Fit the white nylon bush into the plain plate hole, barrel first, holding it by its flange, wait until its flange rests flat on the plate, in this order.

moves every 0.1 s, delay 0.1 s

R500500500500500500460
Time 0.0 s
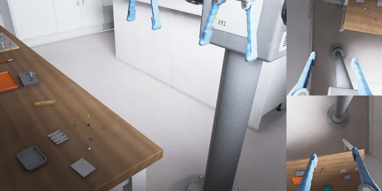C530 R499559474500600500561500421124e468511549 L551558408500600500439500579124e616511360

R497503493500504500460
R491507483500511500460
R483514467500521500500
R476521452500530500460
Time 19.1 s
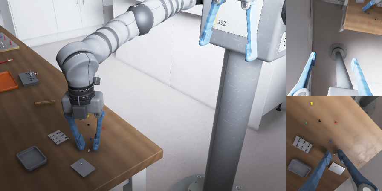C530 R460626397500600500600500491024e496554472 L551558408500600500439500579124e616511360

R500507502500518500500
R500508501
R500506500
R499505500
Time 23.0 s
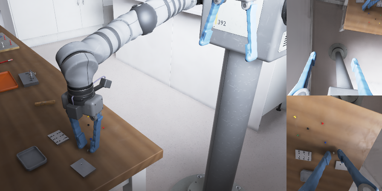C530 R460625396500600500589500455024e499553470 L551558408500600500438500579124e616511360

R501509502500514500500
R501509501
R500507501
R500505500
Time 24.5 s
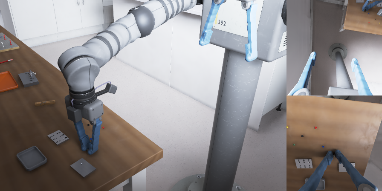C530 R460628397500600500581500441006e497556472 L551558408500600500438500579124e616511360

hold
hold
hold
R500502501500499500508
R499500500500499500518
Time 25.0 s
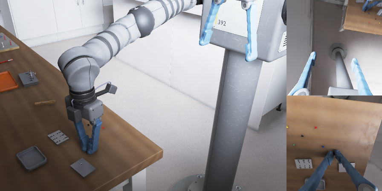C530 R460628397500600500581500441006e497556472 L551558408500600500438500579124e616511360

R498496499
R497491498500500500500
R495487496
R496486495
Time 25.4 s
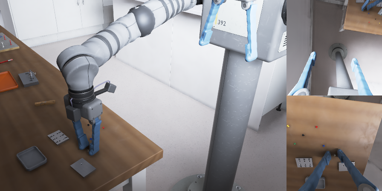C530 R460627397500600500581500441024e497555472 L551558408500600500438500579124e616511360

hold
R499495498
hold
hold
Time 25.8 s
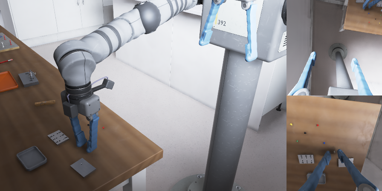C530 R459624396500600500581500441024e501551467 L551558408500600500439500579124e616511360

hold
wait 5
R500501501500491500500
R501503503500481500500
R501505504500471500500
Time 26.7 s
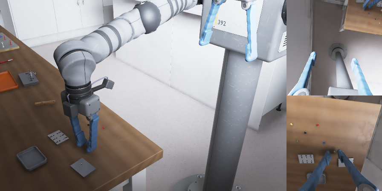C530 R459624396500600500582500443024e501551468 L551558408500600500438500579124e616511360

R502506504500467500500
R502506503500465500500
R501506503500465500500
R501506502500470500500
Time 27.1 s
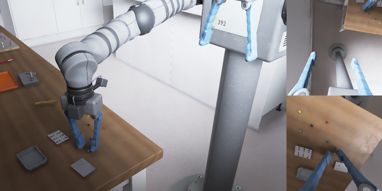C530 R459626397500600500597500474024e497554472 L551558408500600500438500579124e616511360

R501505501500476500500
R500506501500486500500
R500507501500493500500
R500506500
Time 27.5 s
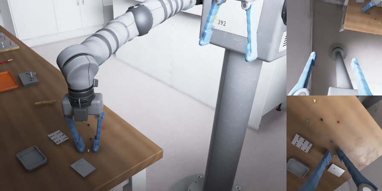C530 R460627397500600500600500505024e495555473 L551558408500600500438500579124e616511360

R500506500
hold
hold
R500506500500500500490
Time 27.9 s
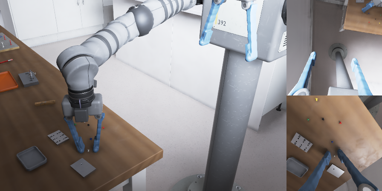C530 R460628397500600500600500507024e496555473 L551558408500600500438500579124e616511360

R500506500500500500490
R500506500500500500490
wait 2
R500505500500500500494
hold
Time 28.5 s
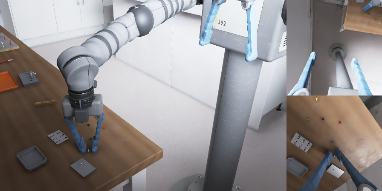C530 R460628397500600500600500507014e496555472 L551558408500600500438500579124e616511360

hold
hold
hold
hold
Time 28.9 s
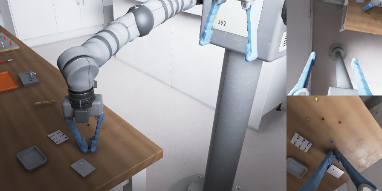C530 R460628397500600500600500507005e496555472 L551558408500600500438500579124e616511360

R499502500500501500509
R499500500500501500519
R499496498
R499491496
R500487493500500500500
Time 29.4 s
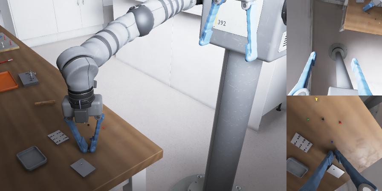C530 R459628397500600500600500506011e496555472 L551558408500600500438500579124e616511360

R500486493
R500490495
hold
hold
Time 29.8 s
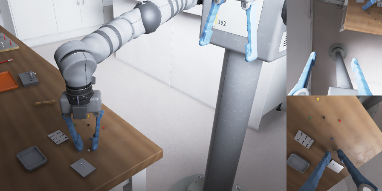C530 R460624395500600500600500507024e502551467 L551558408500600500438500579124e616511360

hold
hold
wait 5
R499501502500489500500
R499503503500478500500
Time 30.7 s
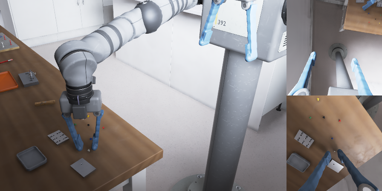C530 R459624395500600500600500507024e503550467 L551558408500600500438500579124e616511360

R498505505500467500500
R499506505500462499500
R499506505500459499500
R499506504500459500500
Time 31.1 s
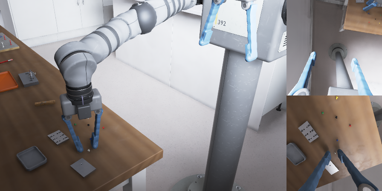C530 R459625397500600500591500542024e498552470 L551558408500600500438500579124e616511360

R499506502500465500500
R499506501500472500500
R500506500500483500500
R500507500
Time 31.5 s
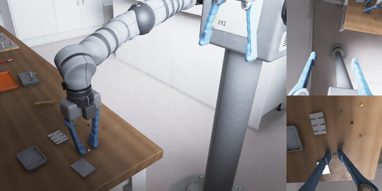C530 R459627397500600500568500574024e497553471 L551558408500600500438500579124e616511360

R500506500
R500506500
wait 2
R500506500500500500490
R500506500500500500490
R500506500500500500490
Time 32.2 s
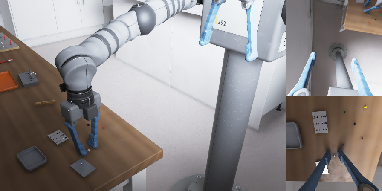C530 R459628397500600500564500576024e498553471 L551558408500600500439500579124e616511360

hold
R500506500500500500490
R500505500500500500493
hold
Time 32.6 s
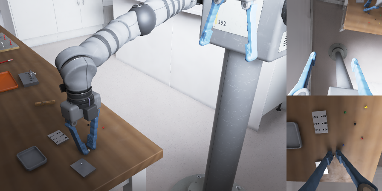C530 R459628397500600500564500577007e498554471 L551558408500600500438500579124e616511360

R500501500
R500500500
hold
hold
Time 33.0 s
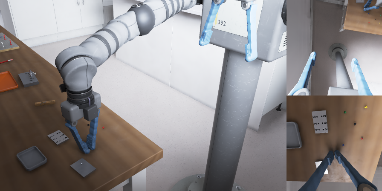C530 R459628397500600500564500577004e497554471 L551558408500600500438500579124e616511360

hold
hold
R500499500500501500500
R500497500
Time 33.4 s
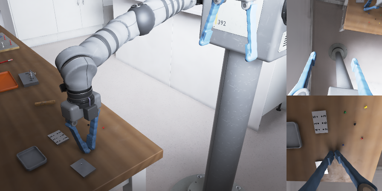C530 R459628397500600500564500577003e497554471 L551558408500600500438500579124e616511360

R500495500
R500493500500501500506
R500491500
R500493500
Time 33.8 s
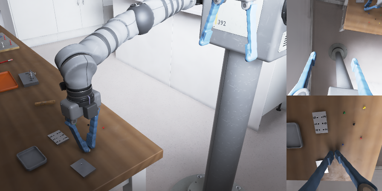C530 R459626397500600500565500576004e496553472 L551558408500600500438500579124e616511360

hold
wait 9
R500500500500500500514
hold
hold
